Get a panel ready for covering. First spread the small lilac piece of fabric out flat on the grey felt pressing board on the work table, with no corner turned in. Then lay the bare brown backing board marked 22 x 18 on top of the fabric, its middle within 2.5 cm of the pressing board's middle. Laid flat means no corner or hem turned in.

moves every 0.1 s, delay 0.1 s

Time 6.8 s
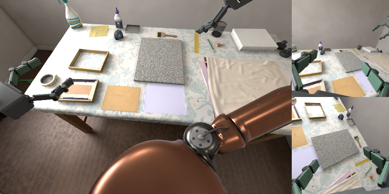C560 R562570386464578551528457586138e631573301 L425585325547514587586513451138e371643217

hold
R501497499e500495497 L500497499e499495497
R501490498e501485491 L501490498e498485493
R502481498e502474488 L501480498e498473489
R501473497e501467489 L502472497e499464488
R501468498e501465492 L501468498e500461489
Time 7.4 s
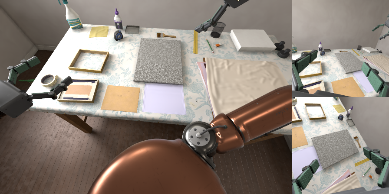C560 R560569388464578551528457586138e629570301 L424583327547514587586513451138e369639216

R500470499e501467494 L500471500e501463490
R499472501e501469496 L499472500e502467492
R499474501e502471496 L500475500e502469492
R500476501e502472496 L500476500e503471492
R500476500e502472496 L500477501e503470492
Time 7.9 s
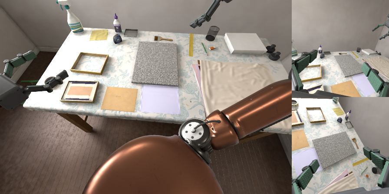C560 R556568393464578551528457586138e624567305 L419583332547514587586513451138e365635218

R499478500e502471495 L499478501e503471492
R499482501e503472494 L498483501e503475490
R498490501e502481494 Le501483492
hold
hold
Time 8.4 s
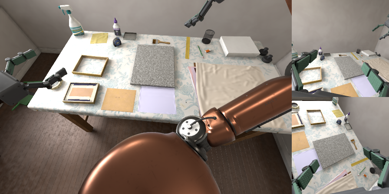C559 R552571397464578551528457586138e622566307 L416586336547514587586513451138e363635218

hold
hold
R501499499
R500500499500500500490
R499505498
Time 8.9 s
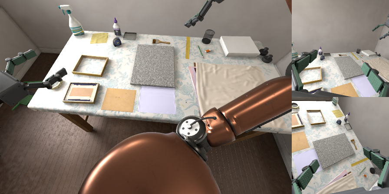C559 R552571397464578551528457586138e622566306 L416585336547514587586513451138e363635218

R499511496499500501480
R499522492498499502500
R499533488497499503480
R498545484496498504500
R497553481495498505485
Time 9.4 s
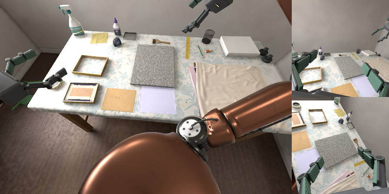C560 R552582393461578549529460587108e626568299 L416585336547514587586513451138e363635218

R496556480494498505500
R496558479494498505483
R496558480494498505500
R496558479494498505484
R496557480494498505500
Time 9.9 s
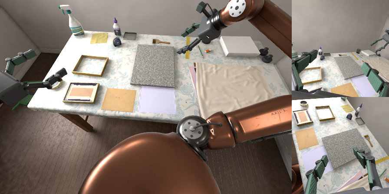C560 R550608385453579541529470591083e631573288 L416585336547514587586513451138e363635218

R496558479494498505484
R496558480494498505500
R496558479494498505484
R497557480494498505500
R497557480494498505483e506515496
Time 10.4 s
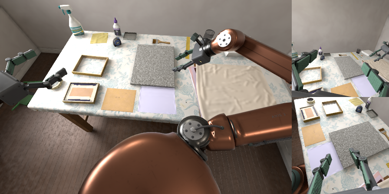C560 R548635376446578532528481594057e634579283 L416585336547514587586513451138e363635218

R497557480494498505500e506516499
R496558479494498504485e506516501
R496558479495498504500
R496558479495498504487
R496557480495498505500e501509511
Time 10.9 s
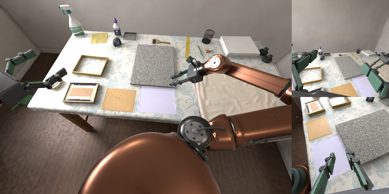C560 R546661367439576524526491596033e636586284 L416585336547514587586513451138e363635218

R496556480494498505500e499502517
R497554480495499504500e497497520
R497550480496499502500e497499520
R498542481498500501500e497501517
R498533483499500501500e498503513
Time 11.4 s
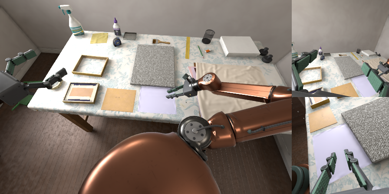C560 R544685358434573517524499597030e636587292 L416585336547514587586513451138e363635218

R498523487e500504507
R499515491
R499508495
hold
hold
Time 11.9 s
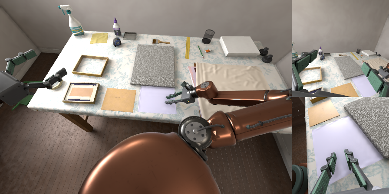C560 R544692354434573517524500597030e636589293 L416585336547514587586513451138e363635218

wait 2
R500501500
R500504500
R500506500
R500506499
R500506499
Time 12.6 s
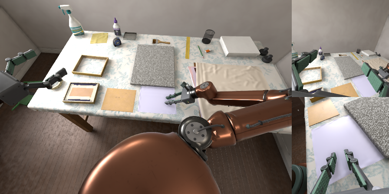C560 R543693354434573517524500597030e636590294 L416585336547514587586513451138e363635218

R500500500
hold
R500500500
hold
hold
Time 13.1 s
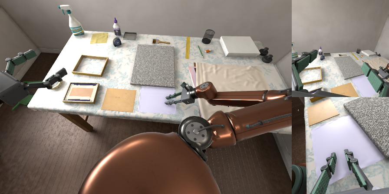C560 R543693354434573517524500597030e636590294 L416585336547514587586513451138e363635218

hold
R501504500
R501507498
R503507493499503499500e500499498
R504507487499505499500e499492494
R505506483499507499500e498485492
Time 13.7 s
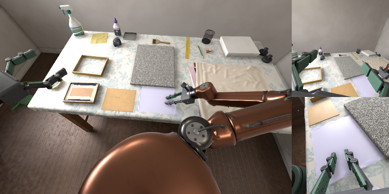C559 R544694354434572518526499597030e636590293 L416585336547514587586513451138e363635218

R506505482499507499497e497483492
R506505482498507499500e497483492
R507506483497506499500e497486493
R506506486497504498500
hold
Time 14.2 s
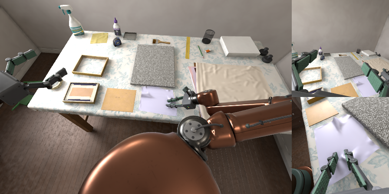C560 R545693347435572525535499594028e635584287 L416585336547514587586513451138e363635218

R505506495498502498500
hold
hold
hold
hold
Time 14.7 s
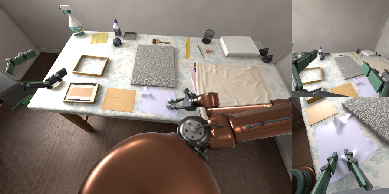C559 R546693346436572525536499593028e636584286 L416585336547514587586513451138e363635218

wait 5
R505505495497500498500
R506505491496499497500
R508504484496498495500
R510504478496497493500
R511503474495496493500e492481501
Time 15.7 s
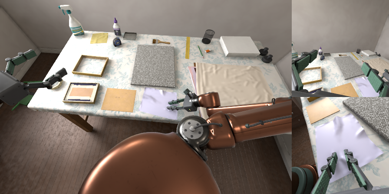C559 R547693342437575523534500594028e634579286 L416585336547514587586513451138e363635218

R511503473495494493500e492481501
R510503473496494493500e492483501
R509501475496494493500e493484500
R506496482497496495500e493485497
R504490491498497497500e493486494
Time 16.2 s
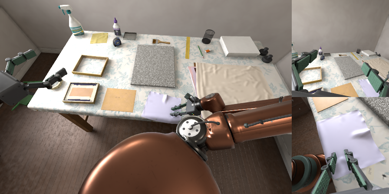C559 R551693331444582515526501596028e631571284 L416585336547514587586513451138e363635218

R500481503e491484495
R498475513e490482497
R496477518499499500500e492485502
R496483517
R498490512
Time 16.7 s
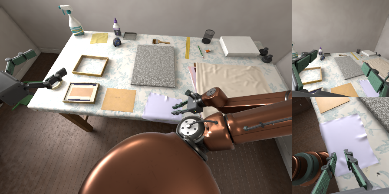C559 R551685334446583512524502597028e627564284 L416585336547514587586513451138e363635218

hold
hold
hold
hold
hold
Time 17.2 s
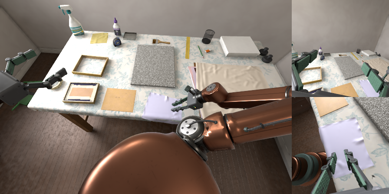C560 R550683336446583512524502597028e627564284 L416585336547514587586513451138e363635218

R500496499e502498499 L500495499e500494498
R500489499e504493498 L501488499e500486496
R500480500e506486497 L501479498e501476495
R500473500e506481496 L501472498e501470496
R500469500e504477495 L500468499e501467497
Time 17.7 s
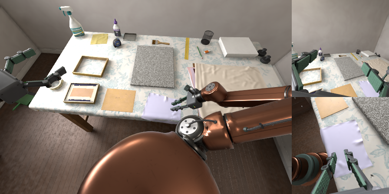C560 R549682338445583512524502597028e626565284 L415584337547514587586513451138e361633219

R500472500e504477496 L500471500e502469497
R500476500e504479500 L500477500e502474497
R500478500e504480501 L500478500e502476496
R500478500e504479501 L500478500e502476497
R500478499e504479501 L500477500e502476497
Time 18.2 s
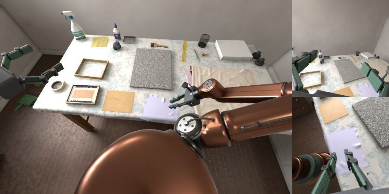C560 R546681341445583512524502597028e626566286 L412583340547514587586513451138e360630221

R500477499e504479501 L499477500e502475497
R500476500e504478501 L499477500e502475497
R500476500e503478501 L499477500e502474497
R500479500e503479504 L499480500e502476496
R500486500e504484507 L499487501e502481495
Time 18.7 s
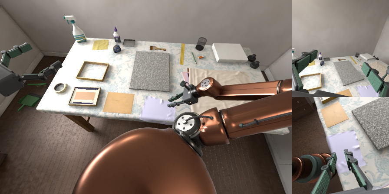C560 R544681344445583512524502597028e625567289 L410583343547514587586513451138e359630222

Re503492506
hold
hold
hold
hold
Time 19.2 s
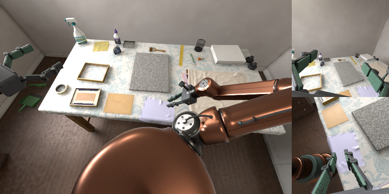C560 R544683344445583512524502597028e626568291 L410586344547514587586513451138e359631221

hold
R499501503500502500500
R496504508500504500500
R493509516501508501500
R489514524502511502497
